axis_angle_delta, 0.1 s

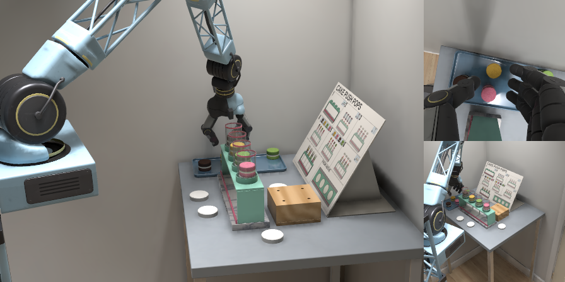R 695 415 101, 12 32 -94, 99 -13 9, 53, tips 0 -39 176, 30 37 178, 0 37 178, -30 37 178. Base. Camera -34 -1367 761, 34 88 -33, 93 -37 -4

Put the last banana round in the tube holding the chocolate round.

position: 0.4 1.7 -2.2; rotation: 0.67 -0.74 -0.05 0.8; gripper: 5.3; thumb: 0.0 -0.1 -0.1; index: 0.0 0.0 0.0; middle: 0.0 0.0 0.0; ring: 0.0 0.0 0.0
base: 0.0 0.0 0.0
